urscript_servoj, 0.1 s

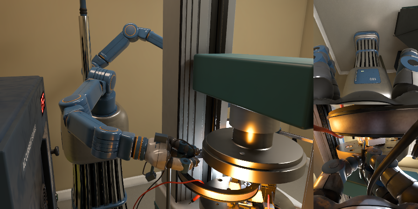R joints -59 -84 -71 49 -27 52 -164, 147 -857 8, 91 -37 -18, 39 91 14, 1, tips 0 -17 116, 15 7 119, -15 6 119. L joints -26 46 -4 81 -18 62 123, 516 -7 20, 0 0 -100, 0 -100 0, 115, tips 0 72 116, 15 -71 117, -15 -71 117. Torso joints 310. Camera -138 -1361 292, 34 91 -25, 93 -35 0
servoj([-1.0323, -1.4608, -1.2332, 0.8620, -0.4748, 0.8999, -2.8653]) # right
rq_move(253) # right
set_thumb([0.000, -0.017, 0.116]) # right
set_index([0.015, 0.007, 0.119]) # right
set_middle([-0.015, 0.006, 0.119]) # right
servoj([-0.4555, 0.7951, -0.0684, 1.4191, -0.3078, 1.0892, 2.1408]) # left
rq_move(0) # left
set_thumb([0.000, 0.072, 0.116]) # left
set_index([0.015, -0.071, 0.117]) # left
set_middle([-0.015, -0.071, 0.117]) # left
set_torso([0.310])

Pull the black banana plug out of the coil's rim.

servoj([-1.0465, -1.4625, -1.2767, 0.8280, -0.4103, 0.8913, -2.9245]) # right
rq_move(255) # right
set_thumb([0.000, -0.001, 0.105]) # right
set_index([0.016, -0.006, 0.112]) # right
set_middle([-0.015, -0.005, 0.111]) # right
servoj([-0.4558, 0.7940, -0.0683, 1.4175, -0.3074, 1.0922, 2.1403]) # left
set_torso([0.309])
